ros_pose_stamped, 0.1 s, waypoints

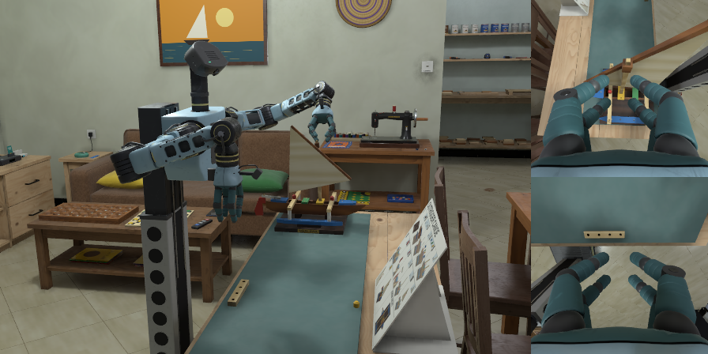R 300 -542 263, 0 0 -100, 0 -100 0, 26, tips 19 -21 131, 19 21 131, -19 21 131, -19 -21 131. L 459 250 346, 3 -67 -74, -100 -1 -3, 26, tips 19 21 131, 19 -21 131, -19 -20 131, -19 20 131. Base. Camera 683 -1881 687, -20 95 -23, 98 20 -2
right_pose: {position: {x: 0.3004, y: -0.5417, z: 0.2631}, orientation: {x: -1.000, y: 0.002, z: -0.002, w: 0.002}}
right_gripper: {position: 0.0262}
right_thumb: {thumb_x: 0.0185, thumb_y: -0.0211, thumb_z: 0.1312}
right_index: {index_x: 0.0186, index_y: 0.0213, index_z: 0.1311}
right_middle: {middle_x: -0.0186, middle_y: 0.0209, middle_z: 0.1311}
right_ring: {ring_x: -0.0186, ring_y: -0.0211, ring_z: 0.1314}
left_pose: {position: {x: 0.4594, y: 0.2497, z: 0.3464}, orientation: {x: 0.659, y: -0.662, z: 0.265, w: 0.240}}
left_gripper: {position: 0.0264}
left_thumb: {thumb_x: 0.0186, thumb_y: 0.0215, thumb_z: 0.1314}
left_index: {index_x: 0.0186, index_y: -0.0212, index_z: 0.1312}
left_middle: {middle_x: -0.0186, middle_y: -0.0204, middle_z: 0.1312}
left_ring: {ring_x: -0.0186, ring_y: 0.0204, ring_z: 0.1306}
base: {forward: 0.0000, left: 0.0000, turn_left: 0.000}

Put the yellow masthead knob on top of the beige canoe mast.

right_pose: {position: {x: 0.3005, y: -0.5423, z: 0.2628}, orientation: {x: -1.000, y: 0.002, z: -0.002, w: 0.002}}
right_gripper: {position: 0.0261}
right_index: {index_x: 0.0186, index_y: 0.0211, index_z: 0.1311}
right_middle: {middle_x: -0.0186, middle_y: 0.0210, middle_z: 0.1311}
right_ring: {ring_x: -0.0186, ring_y: -0.0219, ring_z: 0.1313}
left_pose: {position: {x: 0.4593, y: 0.2523, z: 0.3505}, orientation: {x: 0.659, y: -0.663, z: 0.262, w: 0.241}}
left_thumb: {thumb_x: 0.0186, thumb_y: 0.0219, thumb_z: 0.1314}
left_index: {index_x: 0.0186, index_y: -0.0219, index_z: 0.1309}
left_middle: {middle_x: -0.0186, middle_y: -0.0201, middle_z: 0.1308}
left_ring: {ring_x: -0.0186, ring_y: 0.0201, ring_z: 0.1305}
base: {forward: 0.0000, left: -0.0002, turn_left: 0.000}
